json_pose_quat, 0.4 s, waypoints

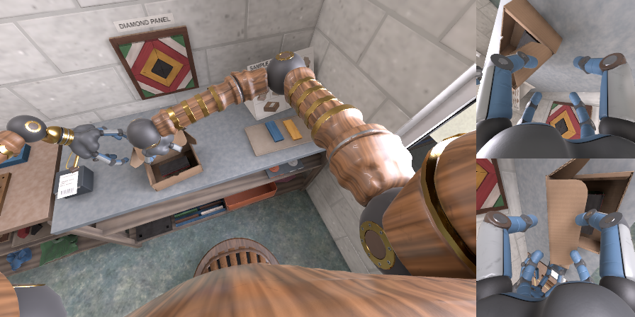R 617 201 1055, 55 14 -82, -74 54 -41, 101, tips 0 -60 179, 63 1 179, 2 61 179, -59 0 179. L 656 377 1004, 20 -51 -84, -18 82 -54, 100, tips 0 59 179, 60 0 179, 0 -60 179, -60 0 179. Base. Camera 102 -11 1692, 49 -12 -86, -22 -97 0
{"right": {"position": [0.617, 0.201, 1.055], "rotation": [0.287, -0.475, 0.828, -0.080], "gripper": 0.101, "thumb": [0.000, -0.060, 0.179], "index": [0.063, 0.001, 0.179], "middle": [0.002, 0.061, 0.179], "ring": [-0.059, 0.000, 0.179]}, "left": {"position": [0.656, 0.377, 1.004], "rotation": [0.071, -0.114, 0.952, -0.276], "gripper": 0.100, "thumb": [0.000, 0.059, 0.179], "index": [0.060, 0.000, 0.179], "middle": [0.000, -0.060, 0.179], "ring": [-0.060, 0.000, 0.179]}, "base": [0.000, 0.000, 0.000]}

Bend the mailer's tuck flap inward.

{"right": {"position": [0.634, 0.205, 1.068], "rotation": [0.288, -0.474, 0.828, -0.082], "gripper": 0.102, "index": [0.061, 0.001, 0.179], "middle": [0.002, 0.063, 0.179]}, "left": {"position": [0.656, 0.377, 1.003], "index": [0.060, -0.001, 0.179], "middle": [-0.001, -0.060, 0.179], "ring": [-0.060, 0.001, 0.179]}}
